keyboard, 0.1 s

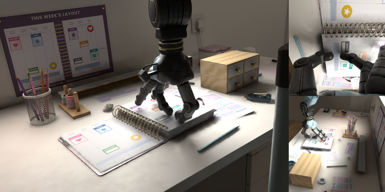R 51 326 688, -1 100 2, -58 -3 82, 17, tips 0 -21 158, 30 125 157, 0 19 160, -30 125 157. Base. Camera 361, -3 36 93, 100 9 0

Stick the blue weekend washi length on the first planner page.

> a1 f1 s1 x1
